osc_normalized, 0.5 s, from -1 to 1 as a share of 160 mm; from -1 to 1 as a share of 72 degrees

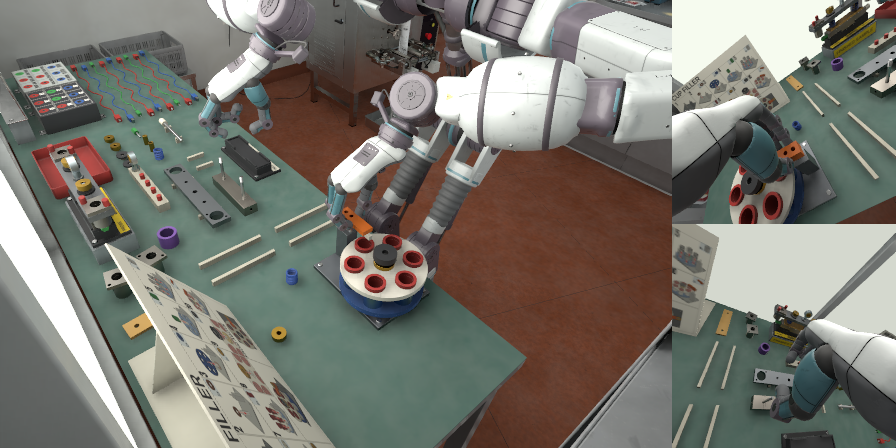R 659 0 225, 0 0 -100, 94 -33 0, 26, tips 24 26 134, 25 90 136, 9 54 93. L 565 259 136, -1 -1 -100, -100 2 1, 18, tips 22 -37 153, 34 -75 155, 10 -75 154. Base. Camera 1019 753 710, -48 -57 -67, -78 62 3

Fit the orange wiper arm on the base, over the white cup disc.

[0.000, 0.000, 0.000, 0.000, 0.000, 0.000, 0.56, 0.000, 0.000, 0.000, 0.000, 0.000, 0.000, 0.000, 0.000, 0.000, -0.001, -0.001, -0.116, 0.000, 0.000, 0.000, 0.95, 0.000, 0.000, 0.000, 0.000, 0.000, 0.000, 0.000, 0.000, 0.000, 0.000, 0.000, 0.000]
